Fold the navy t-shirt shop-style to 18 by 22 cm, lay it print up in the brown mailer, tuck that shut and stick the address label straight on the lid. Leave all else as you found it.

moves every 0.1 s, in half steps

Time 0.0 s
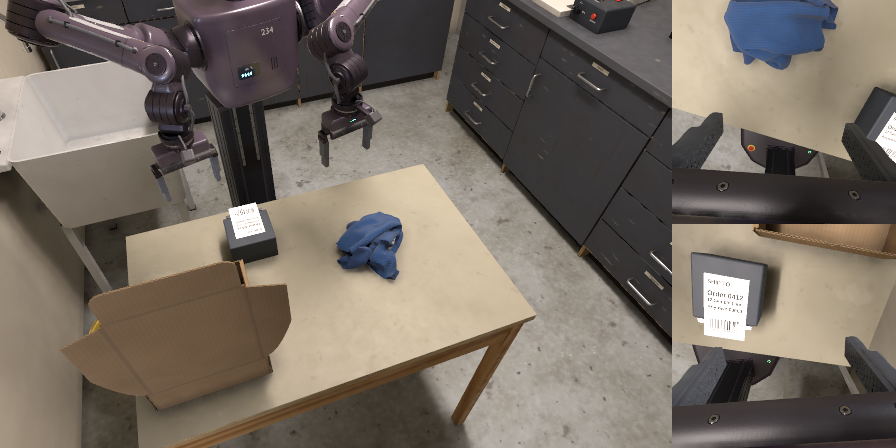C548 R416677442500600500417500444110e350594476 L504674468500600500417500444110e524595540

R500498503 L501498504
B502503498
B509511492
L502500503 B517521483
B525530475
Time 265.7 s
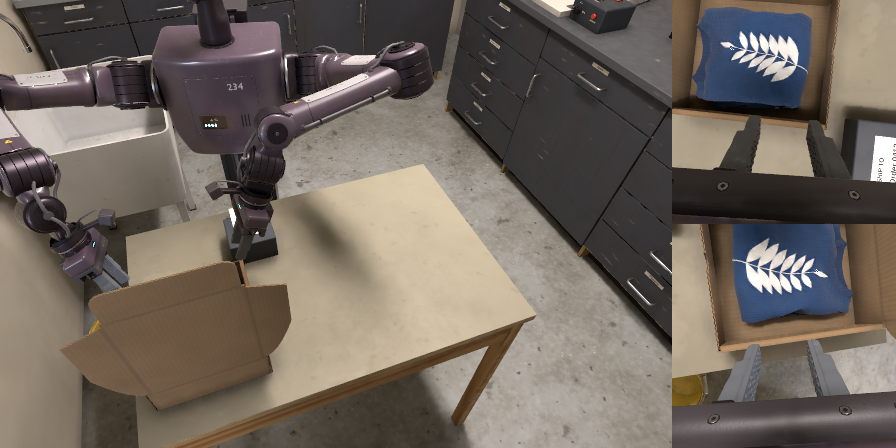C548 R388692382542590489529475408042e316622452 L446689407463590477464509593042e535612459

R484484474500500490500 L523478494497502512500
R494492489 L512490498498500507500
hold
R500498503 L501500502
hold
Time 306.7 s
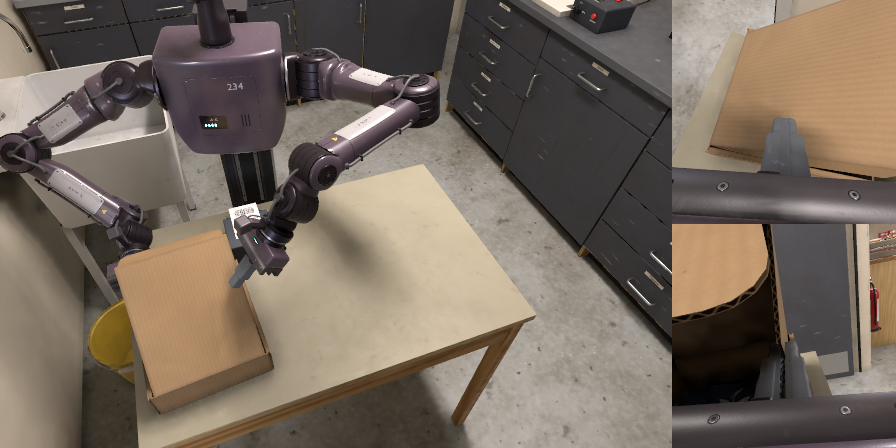C548 R394704378533497406406510467002e310670467 L445685380440574470449493586000e539628456

L445518485511500504500
L451522490507500502500
L467522501
L483516508
L495508509
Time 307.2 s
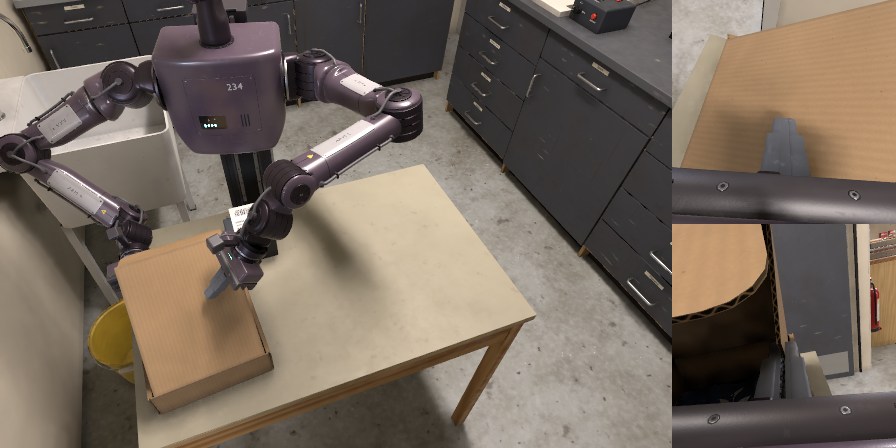C548 R394704378533497406406510467002e310670467 L434691378439575475449487585000e531631449

hold
hold
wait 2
L504500502
L506500501
hold
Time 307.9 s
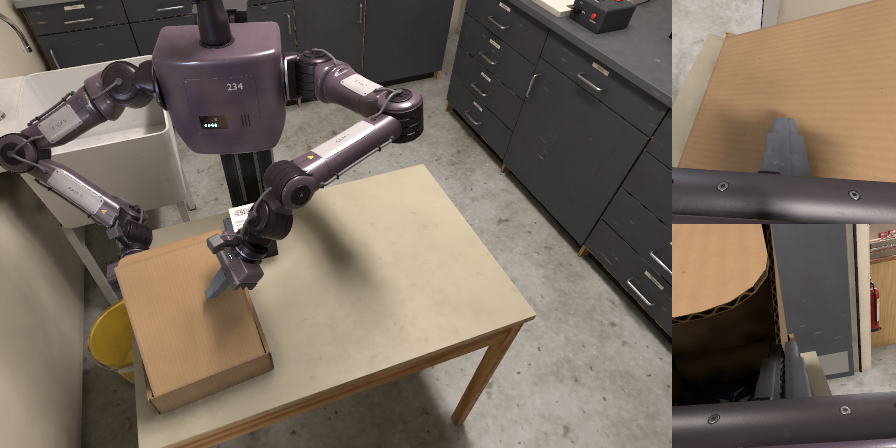C548 R394704378533497406406510467002e310670467 L434691378439575475449487585000e531631449

hold
hold
L502502503
L502506506
L501508507
L499508508
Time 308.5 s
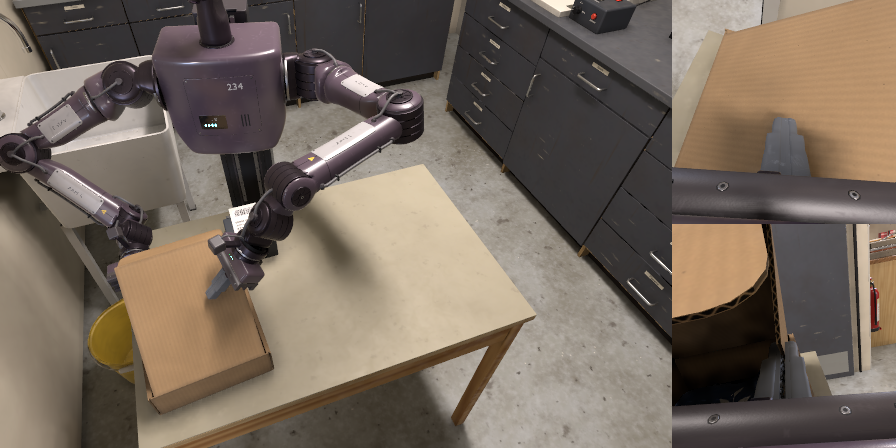C548 R394704378533497406406510467002e310670467 L434693379439575475449487585000e531632449

R502508503 L498506507
R502506503507498502516 L499504506
R501504502
R498502501
hold
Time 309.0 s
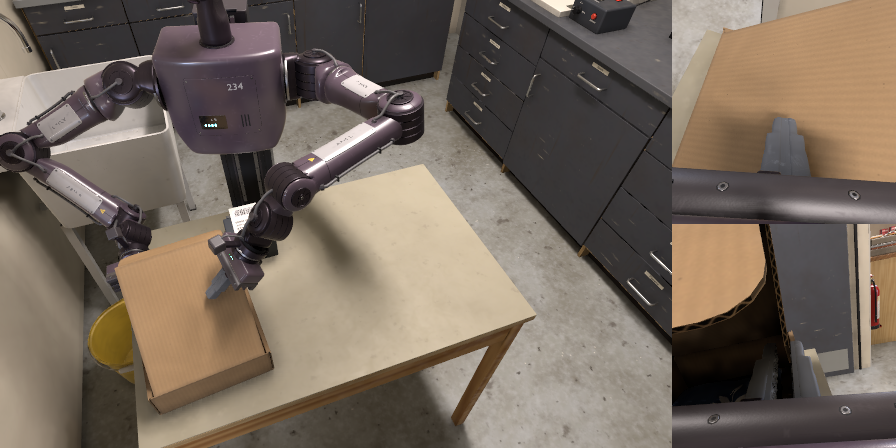C548 R393705378534499406406510467018e310669467 L434693379439575475449487585000e532632449

R501498502
hold
hold
hold
hold
R497498515500496500500
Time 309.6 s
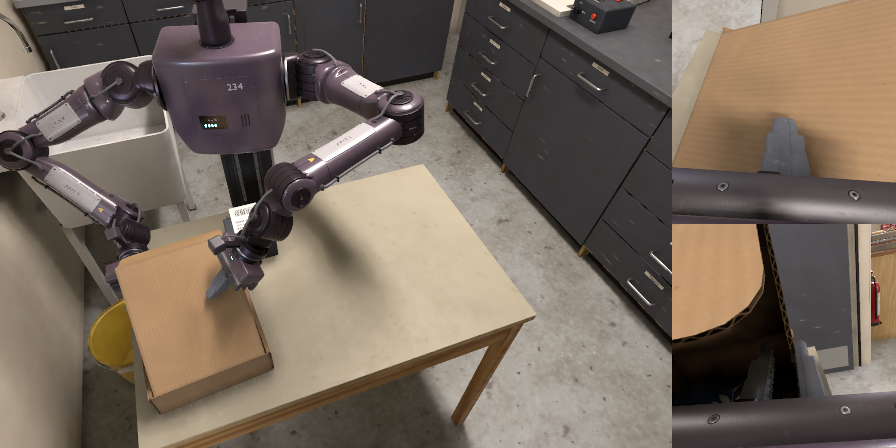C548 R393705378534501406406511466018e309668467 L434693379439575475449487585000e532632449

R491498530503494500500 L501500504
R485498545503494500500
R482498555503490500497
R482498555507484502500
R485498548510480503494
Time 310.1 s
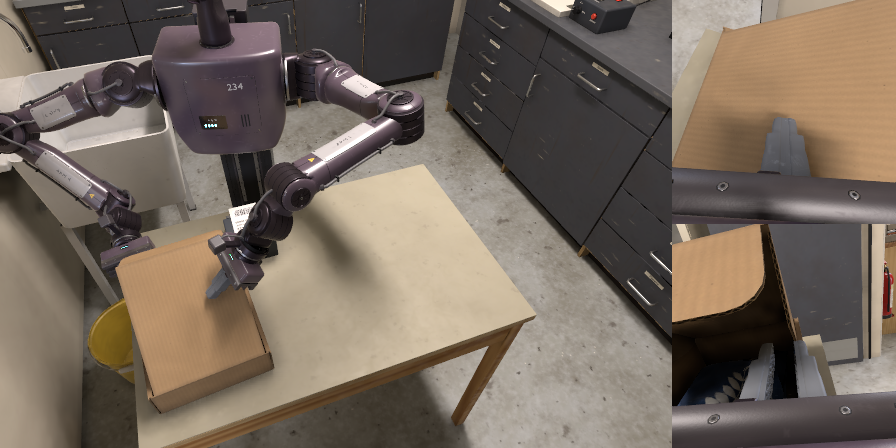C548 R389705390542505409410511459018e303659476 L434693380439575475449487585000e532632449

R486496544510478503500
R486494544510476503494
R486492544510474503500
R488490543511474501500 L501500502
R492488542511476501500 L501502504
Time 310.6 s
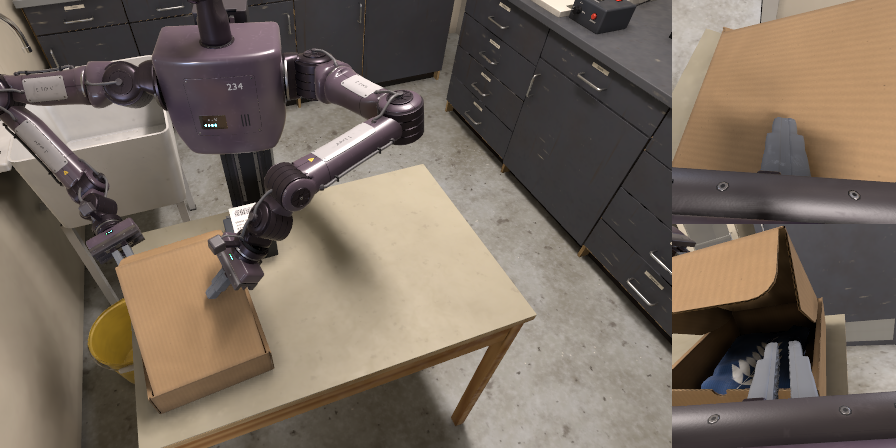C548 R385703401561514422421515440009e299641489 L434693380439575475449487585000e532632449

R499486544511476501500 L501506507
R506484543510474503500 L499514511e500498500
R514480543510474503491e504468537 L496518514e498502497
R521478537510476503500 L496518514
R530480528510480503500 L497518512
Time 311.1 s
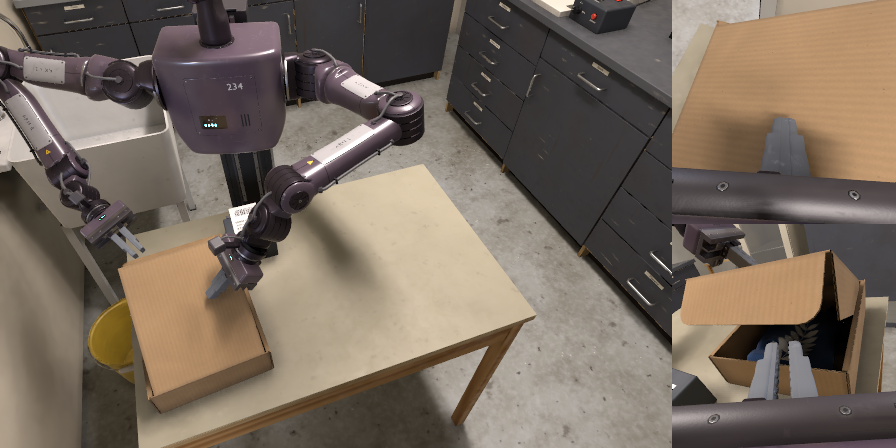C548 R387699413577522440436520426009e300630499 L433697382439575474449487585000e532633449

R542480515507486502500 L499518511
R554480503503492500500 L499514511
R557482495 L499510508
R552486492501498502500 L501508507
R541490493 L501506504
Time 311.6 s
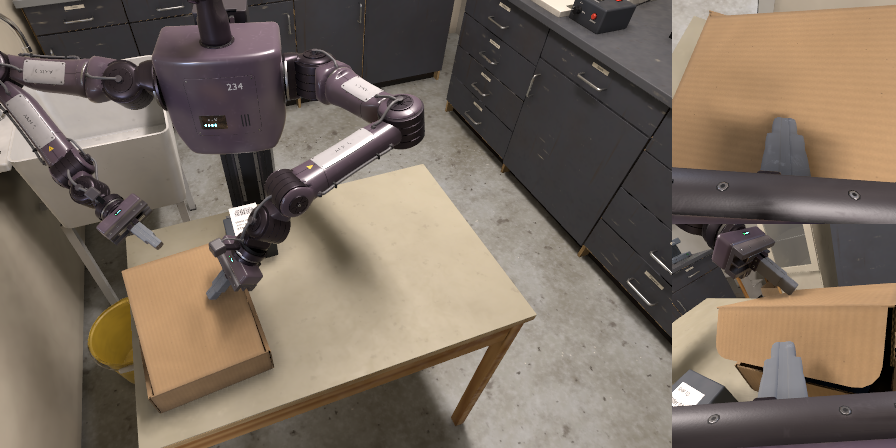C548 R400694413581525447442523422000e299634495 L432701384439575475449487585000e532635449

R526494494500498500500
hold
hold
R501500502
hold
hold
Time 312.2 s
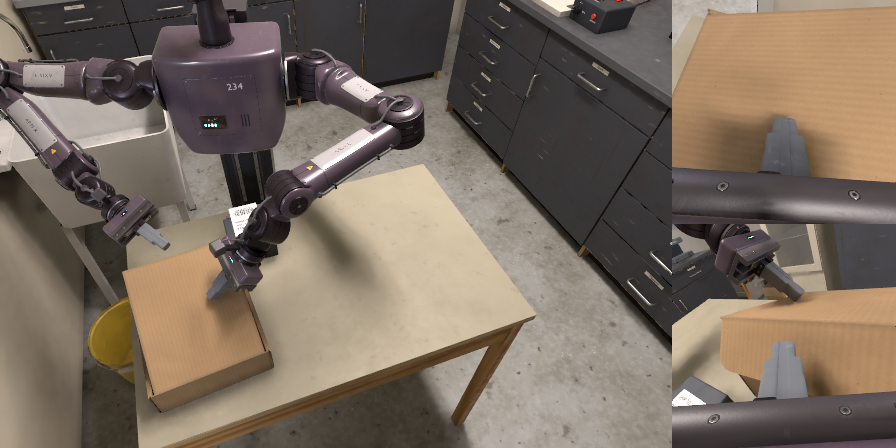C548 R404694412582525448443523421000e299636493 L432701384439575475449487585000e532635449

R505508496
R508516491
R507518489
R504518492 L502502503
R502516493
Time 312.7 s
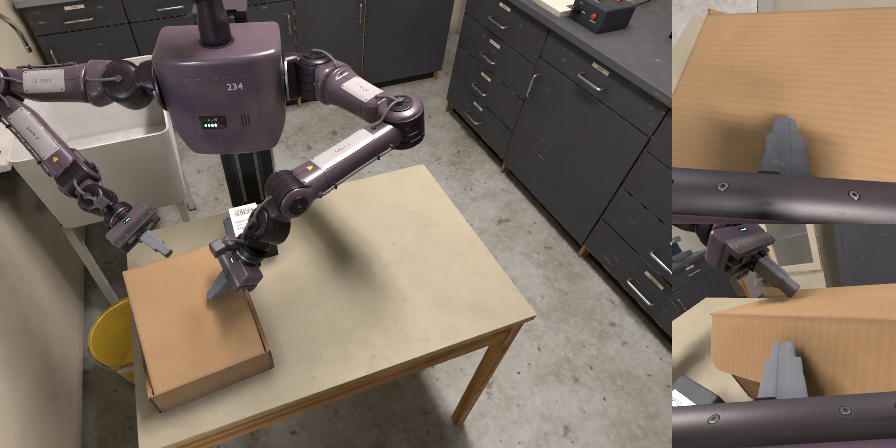C548 R405698409582525448443523421000e299640489 L432701384439575475449487585000e532635449

R502514493 L501502504
R505524496
R503534500 L500500503
R504526499 L500502503
R506514495
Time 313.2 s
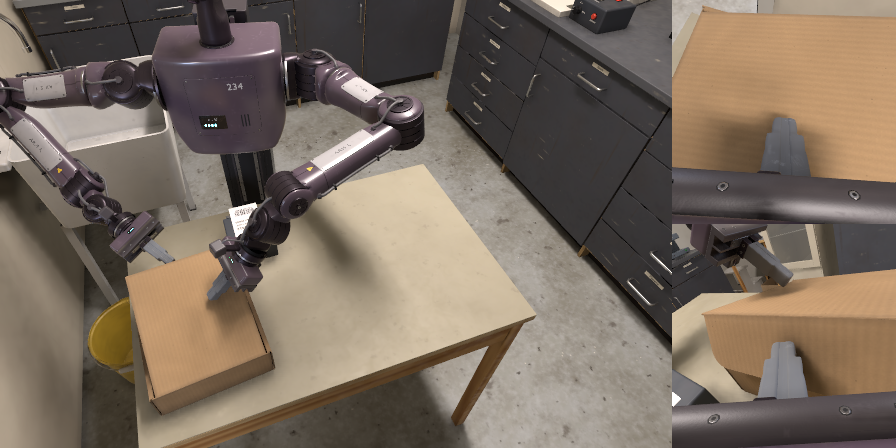C548 R405704408582525448443523421000e300644485 L432702384439575475449487585000e532636449

R506508495 L501502504
R505508496 L501504504
R503508498 L501506504
R503506500 L501504504
R504508502 L501504504
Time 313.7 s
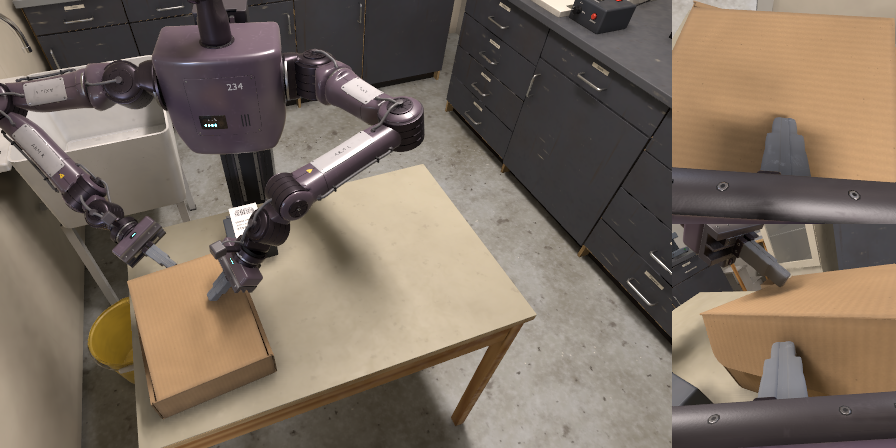C548 R406707407582525448443523421000e300647483 L432704385439575475449487585000e532636449

R507510505 L501504504
R505506503
hold
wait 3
R504500502
hold
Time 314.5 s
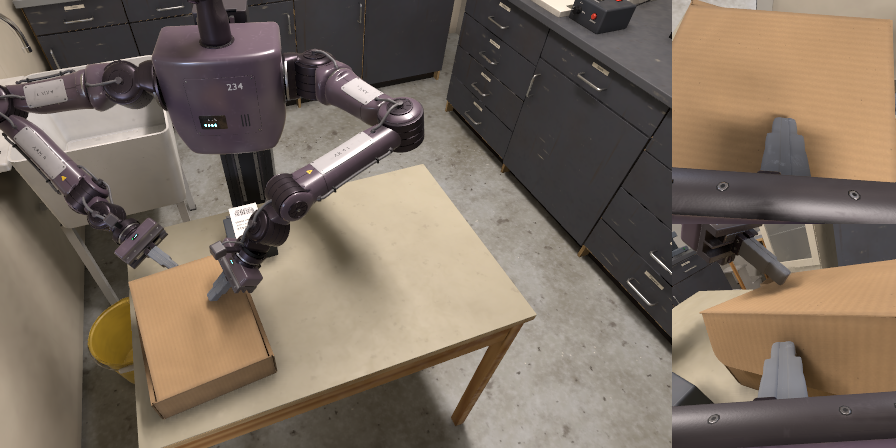C548 R406708407582525448443523421000e300648482 L431704385439575475449487585000e532637449

hold
hold
L505494496504496505520
L510490487506490508540
L515490470509484508540
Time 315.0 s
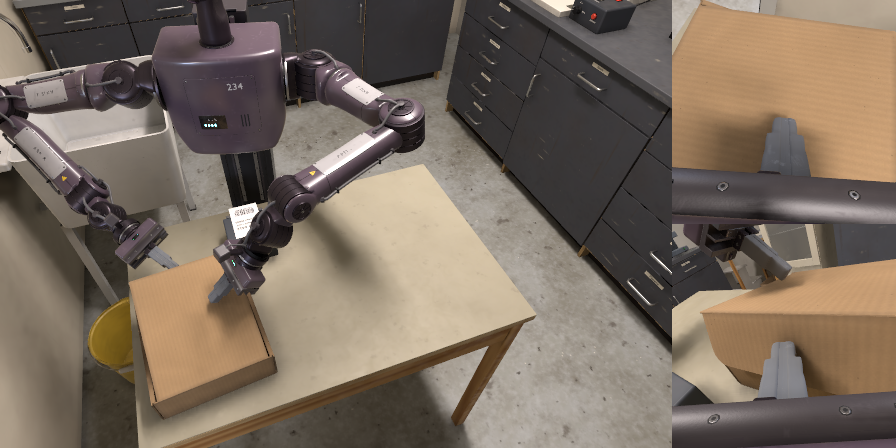C548 R407708407582525448443523421000e300648482 L433703383437573474445483582000e533637449

L518490458512482511540
L517494448510480513540
L515498448510480513540e487510490
L510500446509484511540e482506484
L508502445507486509534
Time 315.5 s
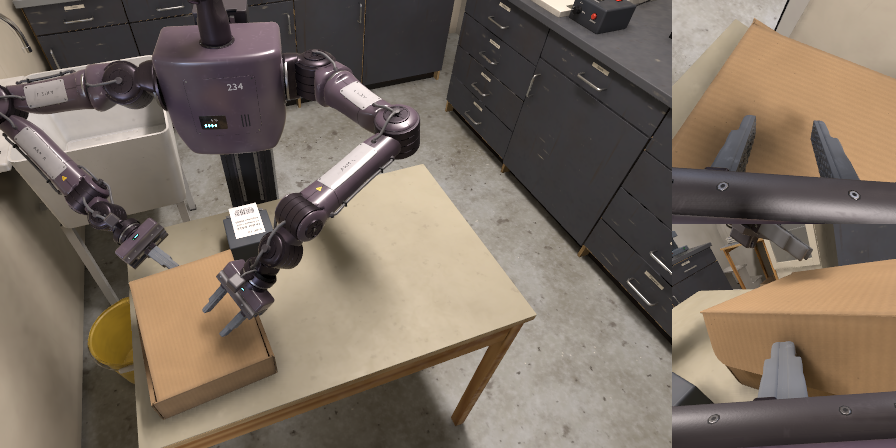C548 R407708407582525448443523421000e300648482 L436703368434569470435469569058e530640447

L505504445508486507500
L505504445506486508500
L505506445507486509500
L505510448507486509500
L503514459507484509500
